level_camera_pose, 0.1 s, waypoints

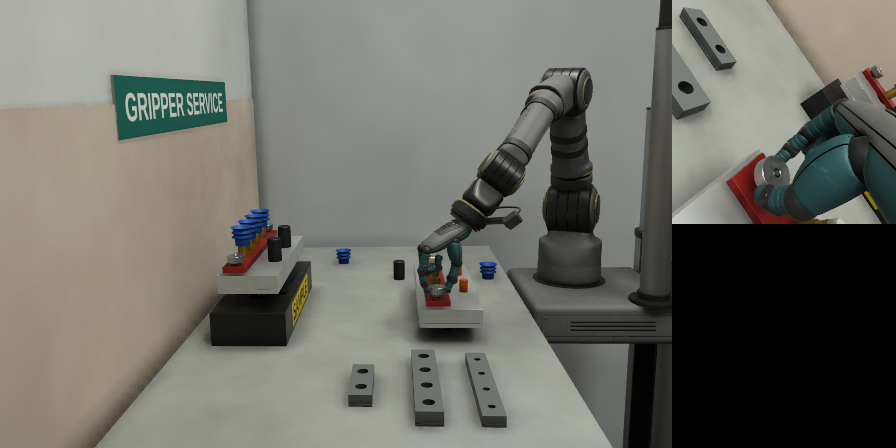R 159 319 1037, -5 100 -1, -98 -5 -17, 12, tips 12 22 104, 12 56 105, 5 38 53. Base. Camera 413, -1 20 98, 100 3 0
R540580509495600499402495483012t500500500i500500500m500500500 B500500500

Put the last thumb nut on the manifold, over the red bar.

R540580509495600499401495484017t500497500i500503500
